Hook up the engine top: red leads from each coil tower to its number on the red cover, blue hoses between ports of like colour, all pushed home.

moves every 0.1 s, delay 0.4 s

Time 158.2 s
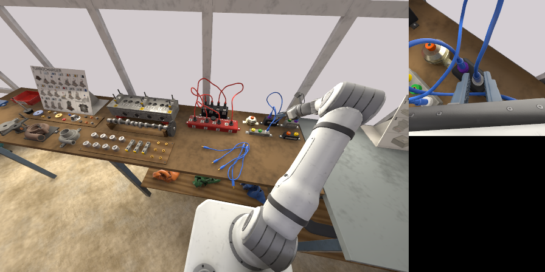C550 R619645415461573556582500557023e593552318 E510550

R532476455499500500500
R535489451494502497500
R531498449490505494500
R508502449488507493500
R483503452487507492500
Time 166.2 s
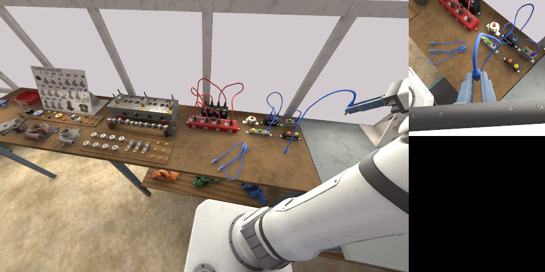C549 R617569336463582544576500565011e558514265 E510550

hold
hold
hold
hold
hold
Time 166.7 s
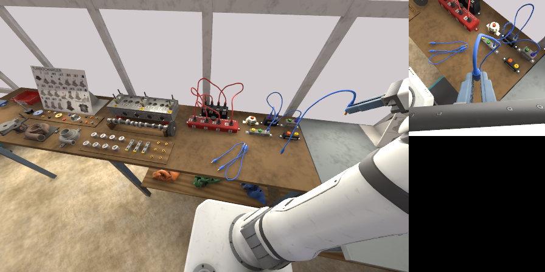C549 R617569336463582544576500565011e558514265 E510550

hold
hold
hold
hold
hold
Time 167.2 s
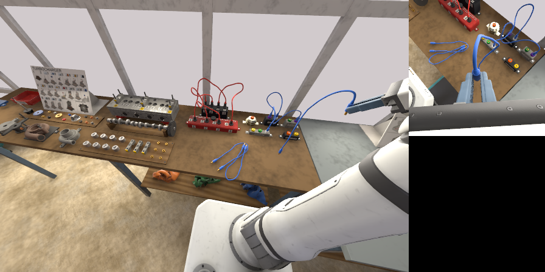C549 R617569336463582544576500565011e558514265 E510550

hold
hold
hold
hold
R496517499501500501500
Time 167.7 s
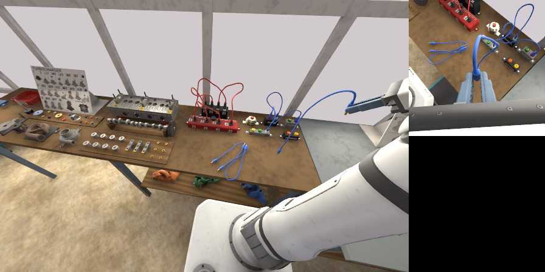C549 R617569336463582544576500565011e558514265 E510550

R492535500
R488548504501501501500
R486554510501502501500
R486553522504509502500
R488548534507517503500
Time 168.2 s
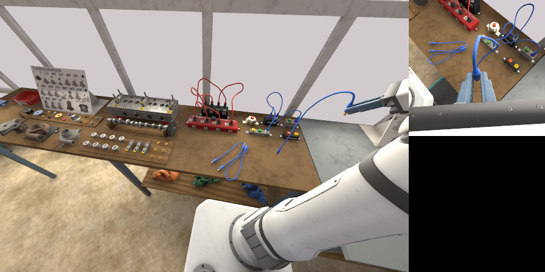C549 R616574336462581544576500565011e558514265 E510550

R488543541508521503500
R489540545509521503500
R490538547509521504500
R489538547509521504500
R486539545507518503500
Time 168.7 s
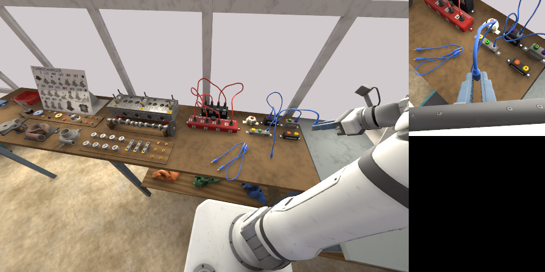C549 R608604349469575558588499547011e560515268 E510550

R484539543505513502500
R481540541503507501500
R477540539502503500500
R477540537
R479538535
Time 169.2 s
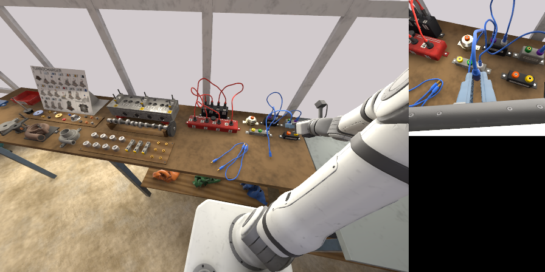C549 R602623371486566574598500518011e566519282 E510550

R485532529
R491525521
R496513511
R499504504
hold
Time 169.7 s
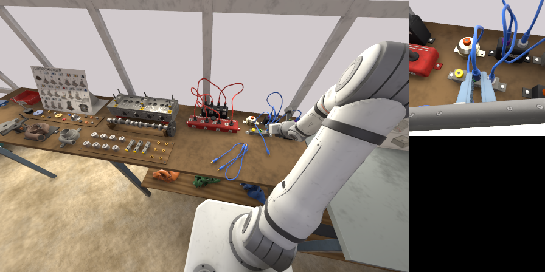C550 R591645391489564576599501514011e571530304 E510550

hold
hold
hold
R500503498499500499500
R500506497497500499500
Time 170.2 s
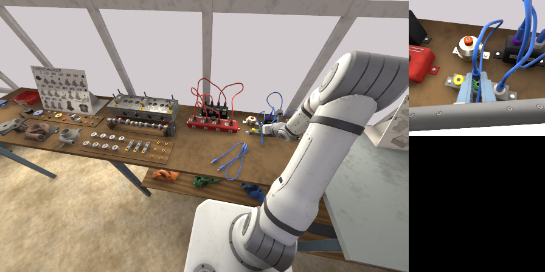C549 R589650395489564576599500514011e572532309 E510550

R500509497
R500509499
R500510499
R499512499498500500500
R499514499496500500500
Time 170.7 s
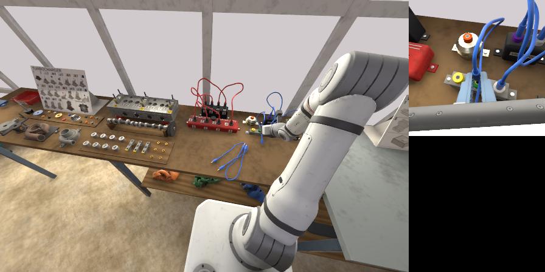C549 R589652394490566574599500514011e573533309 E510550

R498514498495500500500
R498518498493500500500
R498520498492500500500
R498521498497500501500
R498521497501500502500
